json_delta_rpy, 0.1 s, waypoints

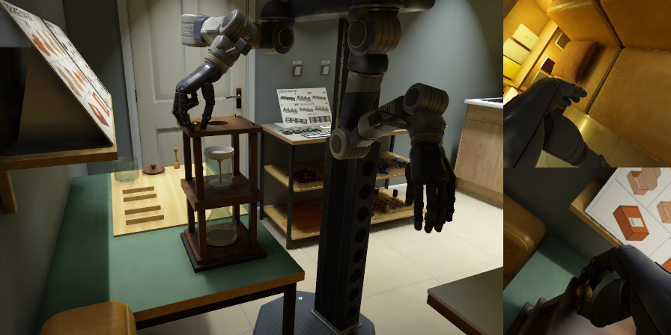R 526 99 382, 0 1 -100, 99 -17 0, 17, tips 14 31 124, 24 62 125, 6 63 125, -10 43 56, -22 42 51. L 223 481 237, 0 0 -100, -70 -72 0, 96, tips 15 12 123, 21 -106 124, 4 -106 125, -13 -107 122, -28 -104 102. Base. Camera 853 857 547, -51 -80 -32, -85 53 0

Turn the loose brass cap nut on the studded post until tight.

{"right": {"position": {"x": -0.1, "y": -0.1, "z": 1.2}, "rotation": {"roll": -0.5, "pitch": 0.0, "yaw": -37.4}, "grip": 0.02, "thumb": {"thumb_x": 4.3, "thumb_y": 21.5, "thumb_z": -7.5}, "index": {"index_x": -2.3, "index_y": -11.1, "index_z": -3.8}, "middle": {"middle_x": -0.3, "middle_y": -10.4, "middle_z": -4.3}, "ring": {"ring_x": -0.5, "ring_y": 0.5, "ring_z": -0.6}, "little": {"little_x": 0.7, "little_y": -0.9, "little_z": 0.8}}, "left": {"position": {"x": 0.1, "y": -0.3, "z": 0.1}, "rotation": {"roll": 0.1, "pitch": 0.3, "yaw": 0.0}}, "base": {"forward": -0.3, "left": -0.2, "turn_left": 0.0}}
